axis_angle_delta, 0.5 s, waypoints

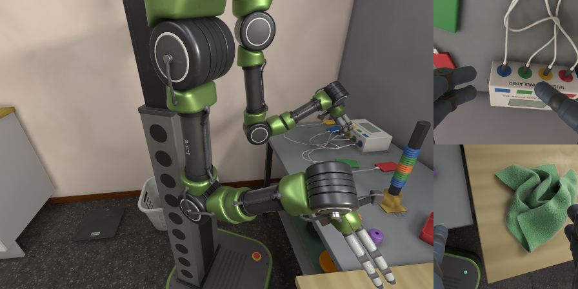R 447 -216 172, 55 1 -84, 33 -92 20, 126, tips 0 -75 146, 12 74 147, -12 74 147. L 450 495 135, 45 22 -87, -44 90 0, 60, tips 0 39 138, 12 -38 139, -12 -38 139. Base. Camera 297 -621 639, -35 79 -50, 92 38 -5

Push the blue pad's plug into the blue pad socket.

done
